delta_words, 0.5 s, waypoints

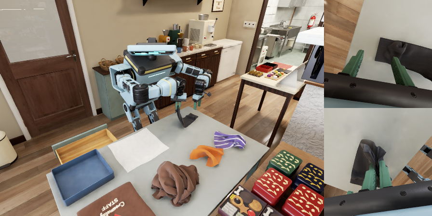R 121 688 1143, 0 100 1, -99 0 10, 8. L 296 756 1285, 0 100 0, -62 0 -79, 60. Base. Camera 1649, 0 51 86, 100 0 0

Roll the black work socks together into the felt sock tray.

R right 39 up 51 near 31 cw 6 close 2 L right 0 B500500500
